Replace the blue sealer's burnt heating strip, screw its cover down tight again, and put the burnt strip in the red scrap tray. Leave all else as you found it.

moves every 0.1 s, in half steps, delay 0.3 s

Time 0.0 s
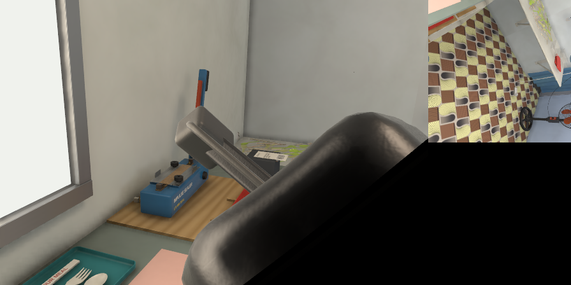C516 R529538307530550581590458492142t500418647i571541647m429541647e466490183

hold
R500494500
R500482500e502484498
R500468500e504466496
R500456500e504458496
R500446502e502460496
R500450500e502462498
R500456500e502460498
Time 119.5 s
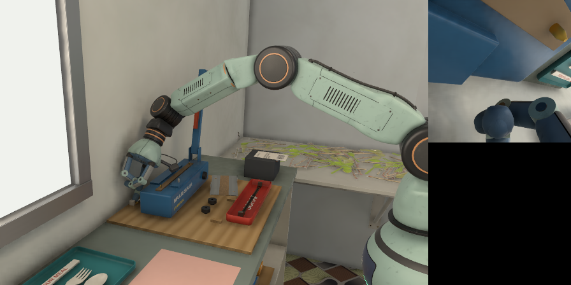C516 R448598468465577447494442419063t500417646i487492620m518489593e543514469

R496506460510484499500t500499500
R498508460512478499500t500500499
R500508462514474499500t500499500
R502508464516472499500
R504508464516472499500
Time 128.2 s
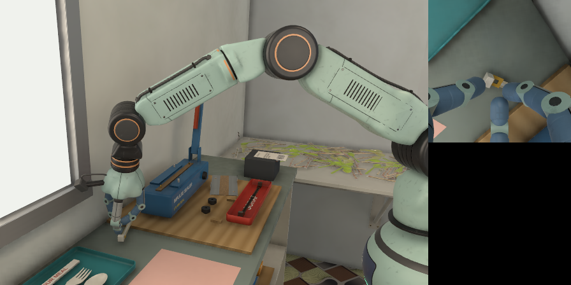C516 R453604437487598516502484599012t500475646i510506647m495503641e540506433

hold
Rm498501502
hold
Rm498501502
hold
Rm498501502
R502510500
R502524500500500498500
R502534500
R500532500
R500522500
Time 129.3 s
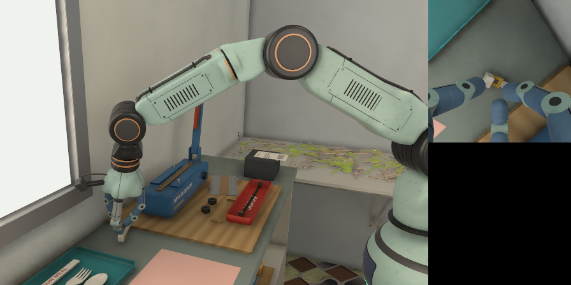C516 R453604437487598516501484599016t500475646i510506647m490506647e540506433

R500510500
hold
hold
hold
Rt500505500i496497500m505497500
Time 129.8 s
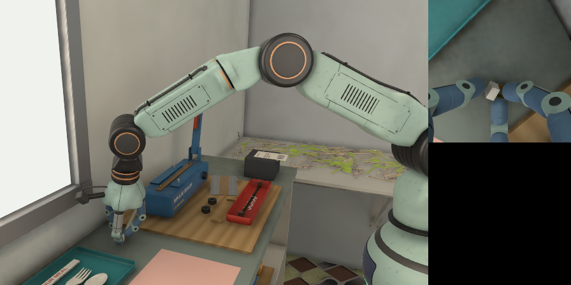C516 R454611437488598516501484599016t500475646i510506647m489506647e538509433

hold
Ri495497500m505497500
Rt500505500i496498499m504498499
Ri496498499
Rt500506497i491495494m510495494
Rt500517491i477487482m524487482
Rt500526483i467481468m534480467
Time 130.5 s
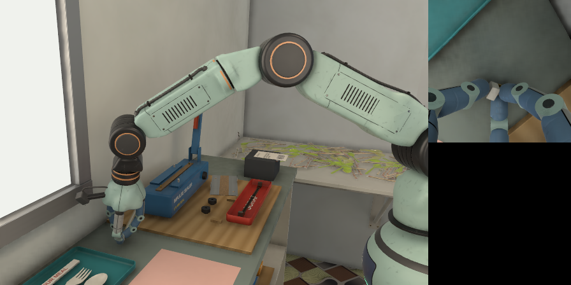C516 R454611437488598516501484599007t500481647i507504647m493504648e538509433

Rt500528481i465480464m536480463
Rt500528482
Ri466481465m535480464
R500498500t500527483
R500494500
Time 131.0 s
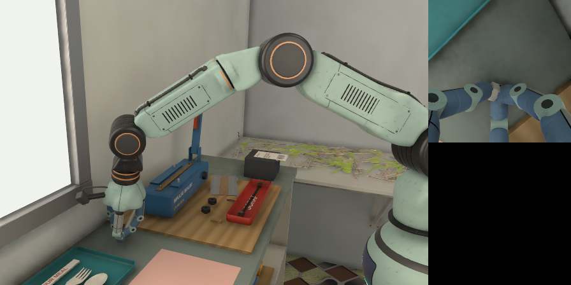C516 R454611437488598516501484599002t500484645i505502646m495502646e538509433

R500490500502500500500
R500488498
R500484498502500500500
R500484500
R500490500
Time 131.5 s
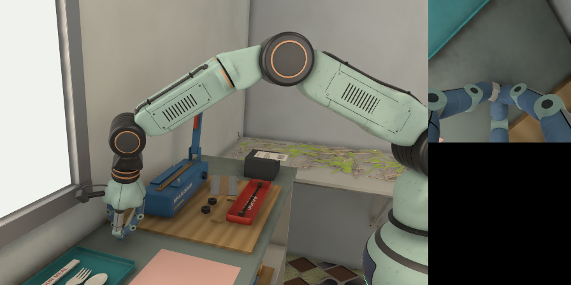C516 R454609437488598516501484599002t500484645i505502646m495502646e538509433

hold
R500500500
hold
R500496500
R500478500
R500454500
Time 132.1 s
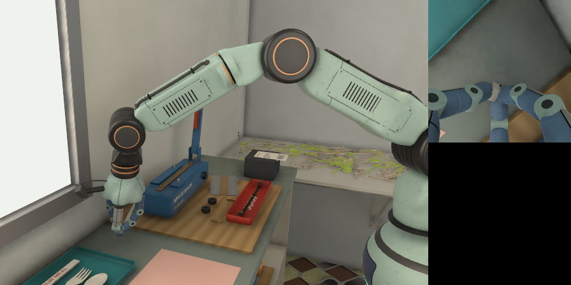C516 R454607437488598517501483599002t500484645i505502646m495502646e539507433

R500424500
R504406504
R516408529
R533422558500502498500
R540454584500512498500
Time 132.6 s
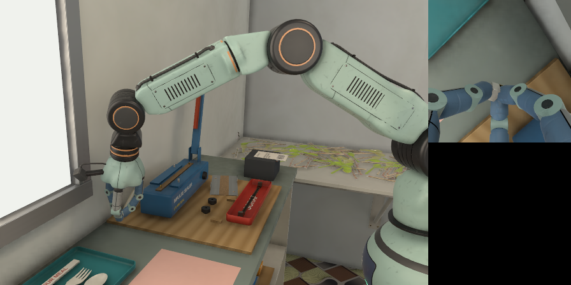C516 R454595437488598517501483599002t500484645i505502646m495502646e541503433

R541486594502524500500
R537500594502532500500
R535502590502536500500
R532508574502530500500
R529514560502522500500
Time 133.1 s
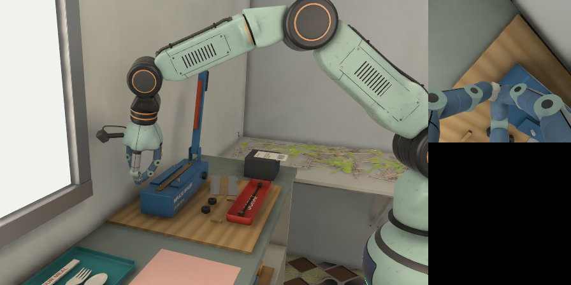C516 R463581456490598519513483598002t500484645i505502646m495502646e550492440

R522524537500512498500
R511532517
R502522504
hold
R502500500
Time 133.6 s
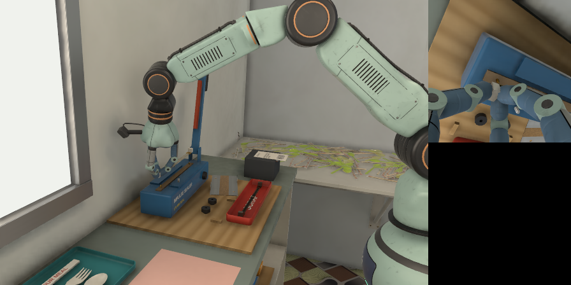C516 R470585472495598521533482593002t500484645i505502646m495502646e553490447

hold
hold
R500504500498500502500
R502506500496498504500
R502508500496498504500
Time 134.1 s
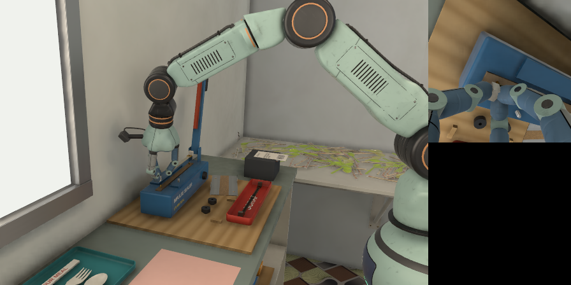C516 R470587472495598521532482593002t500484645i505502646m495502646e552490448

R500508500496500502500
R500508500
R500506500498500500500
R500506500
R500508500
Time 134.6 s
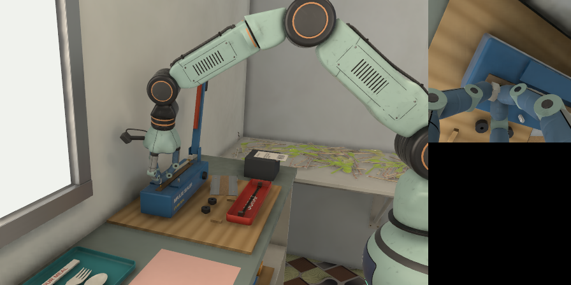C516 R470589472493598517532486594002t500484645i505502646m495502646e553490448

R500508500
R500506500
R500506500502500500500
R500506500
hold
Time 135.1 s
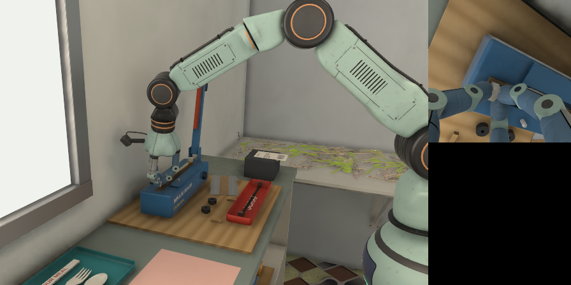C516 R470591472492598517532486594002t500484645i505502646m495502646e552491449

R500502500
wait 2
Rt500525485i468482469m533481468
Rt500519490i473485478m528484477
Rt500516492i477487482m524487481
Rt500513494i480489486m521489485
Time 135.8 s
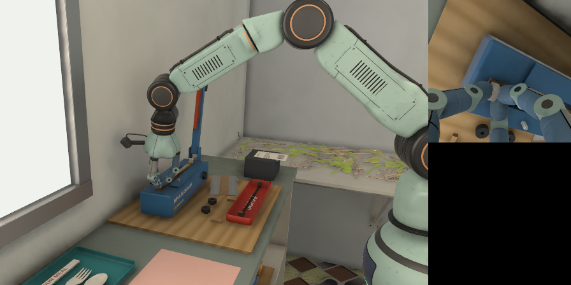C516 R470592472492598518532486594002t500484645i505502646m495502646e552491449

Rt500511495i482490488m518490487
Rt500510495i484491489m517491488
Rt500496499i502502500m498502500
Rt500497499
Rt500497499i502502500m498502500
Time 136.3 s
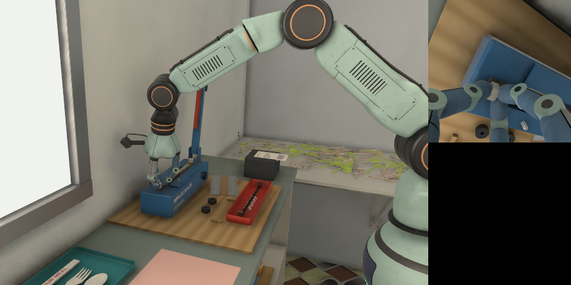C516 R470592472492598518532486594003t500483646i505503646m495502647e552491449

Rt500495500i503501500m497502500
Rt500496501i503501500
Rt500498501i503501500
Rt500500501i501501500
Rt500500501
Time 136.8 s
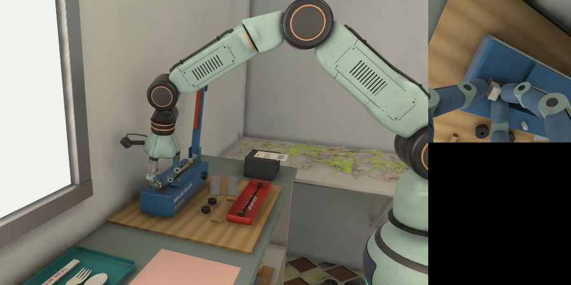C516 R470592472492598518532486594012t500477645i509505647m492505647e552491449

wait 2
R500498500
R500490500
R502470502
R510450509500498500500
R534448536502484500500
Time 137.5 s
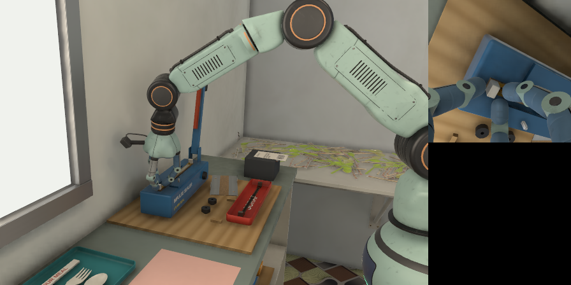C516 R470591472492598518532486594015t500476646i510506647m490506647e552491448

R559458565504466500500
R574474582508450504500
R579490588512438509500
R579500588516432507500
R579500588518428505500
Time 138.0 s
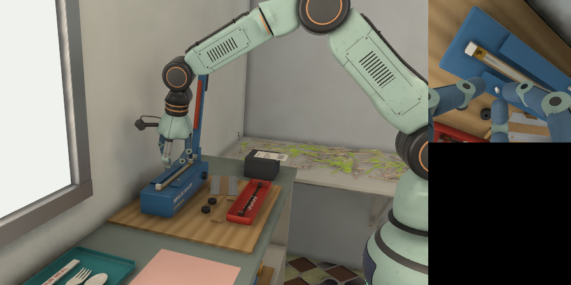C516 R479580482488598518516484597015t500476646i510506647m490506647e560483450

R578500586518426499500
R576500586518424495500
R575502588517422487500
R574502586513424481500
R575506588509424476500
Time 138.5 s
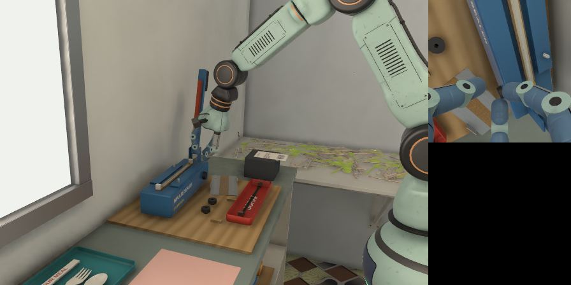C516 R500580505471594517455471584015t500476646i510506647m490506647e578472456

R572514586505428474500
R558540571501436476500
R543566554499444480500
R524576531501456488500
R509572513500468492500
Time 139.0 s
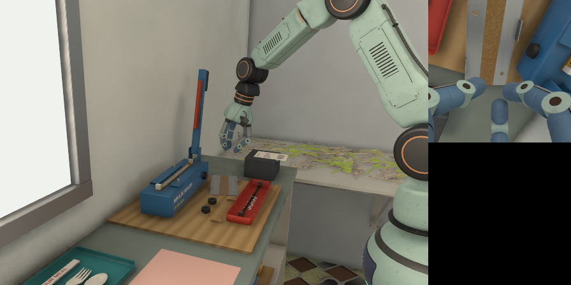C516 R519582528479597507408478533015t500476646i510506647m490506647e582474467

R502556502500482496500
R500540500
R500520498502498500500
hold
R500500500
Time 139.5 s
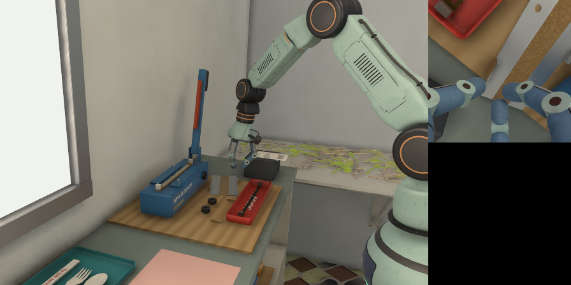C516 R524600534486599500401486504015t500476646i510506647m490506647e575484480

hold
R500504500t500504500i508504500m492504500
R502520498
R506538496498502500500
R504542498m497502500
R502534500
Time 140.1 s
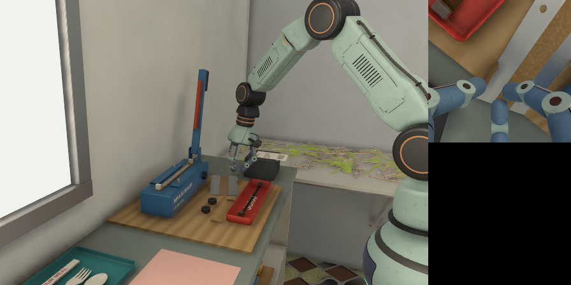C516 R524602534486599501401486503017t500477646i511507646m489507647e575485480

R500518500
R500506500
hold
hold
Rt500504500i496498500m505497500
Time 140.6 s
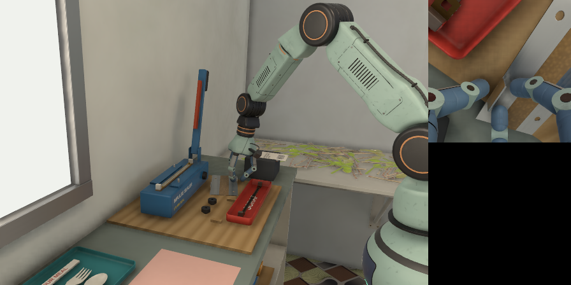C516 R525610533486599500401486504024t500480646i518510647m482510647e572489483

hold
Rt500504500i496498500
Rt500504500i495498500m505497500
Rt500504500i496498500m505497500
Rt500504500i496497500m505497500
Rt500504501i495497500m505497500
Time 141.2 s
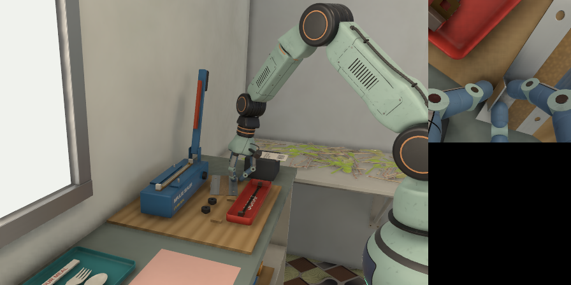C516 R525610533486599500401486504015t500484646i514508647m487507647e572489483

Rt500504501m505497500
Rt500501500i495497500m505497499
Rt500499499i495497500
Rt500515492i484490489m517489488
Rt500528482i470483472m531482471
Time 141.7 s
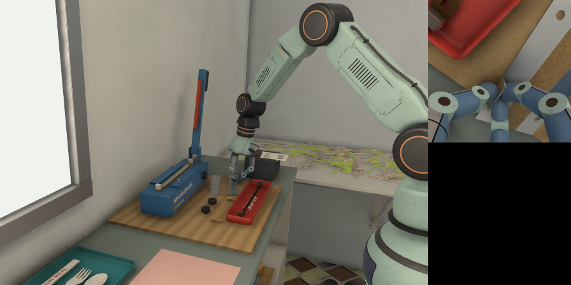C516 R525610533486599500401486504003t500489648i508505647m493504648e572489483

Rt500536473i462479456m539478455
Ri463479458
hold
Rt500532475m538477457
hold
hold
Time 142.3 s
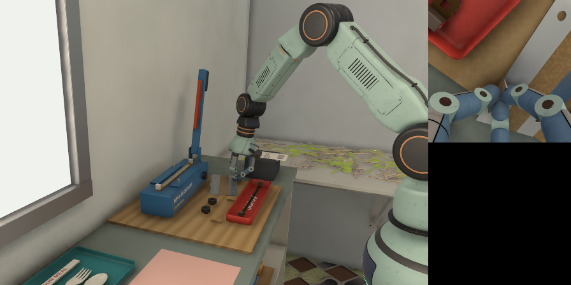C516 R525611533486599500401486504000t500492645i505504646m496503646e572489483

R500478500
R500452500
R500426500
R500406498
R495394488500502500500
R487392473500506500500
R469416444500510500500
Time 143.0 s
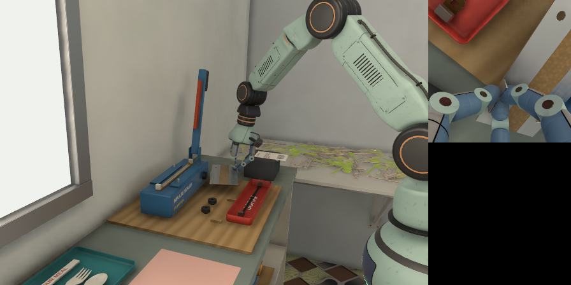C516 R525599533486599501401486504000t500492645i505504646m496503646e575484480

R450446417498514500500
R433472408498518500500
R420490416498520500500
R410504431500520500500
R408512451500516500500
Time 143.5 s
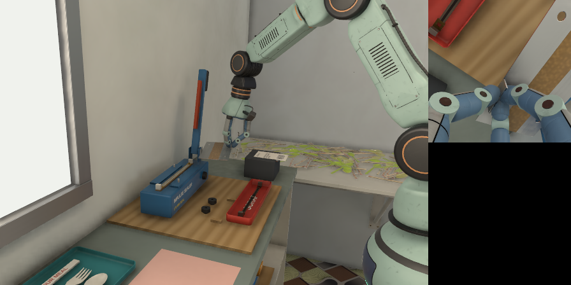C516 R517577520486599502402486513000t500492645i505504646m496503646e581474467

R416520467498514502500
R433526478498510502500
R459532488
R480532493500502502500
R494520498
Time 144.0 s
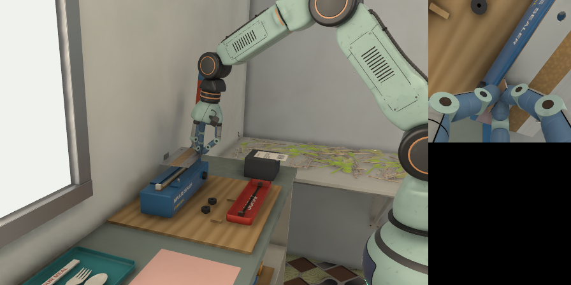C516 R494580505487599504405487528000t500492645i505504646m496503646e571478462

hold
hold
hold
R502506502500500502500
R502514502498498502500
R502518502498498502500
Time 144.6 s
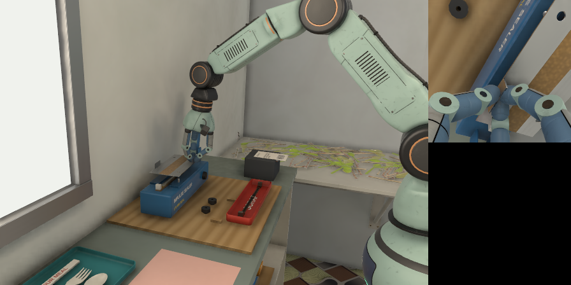C516 R490585504487599504405486529000t500492645i505504646m496503646e566482463

R502518502498500502500
R502514500498500502500
R500510500
R500508500
R500508500
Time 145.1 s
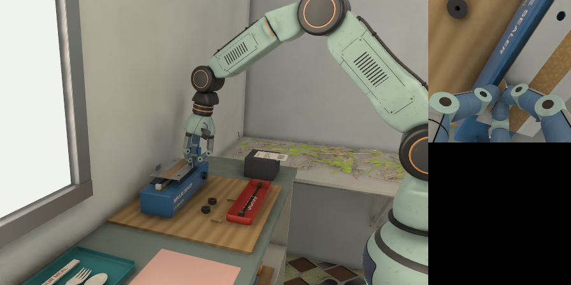C516 R491588504486599503405485529000t500492645i505504646m496503646e565483464

R500508500
R500508500
R500510500
R500508500
R500506500
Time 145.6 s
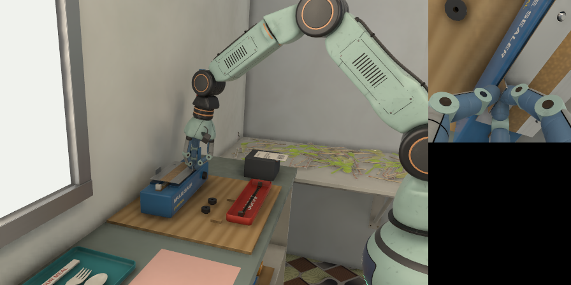C516 R491591504485599502405485529000t500492645i505504646m496503646e564484465

hold
hold
Ri465479460m537478458
Rt500521485i474484474m527483473
R500500500t500498497i498498494m502498493
